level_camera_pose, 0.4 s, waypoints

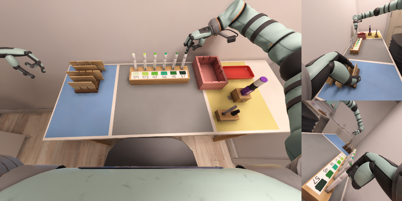R 178 383 448, -28 96 -9, -96 -28 -3, 0, tips 17 37 67, 14 46 106, 5 36 63. L -436 348 288, 36 82 -43, -76 0 -64, 15, tips 13 -20 104, 13 -59 105, 6 -36 62. Base. Head 0 57. Camera 553, 0 90 44, 100 0 0
R545596362472596491404472497000t500500500i500500500m500500500 L391587322536582457424500436015t500500500i500500500m500500500 B500500500 E500500

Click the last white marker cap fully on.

R545596363474596490404474497000i501490497 L391587323536582456424499436016
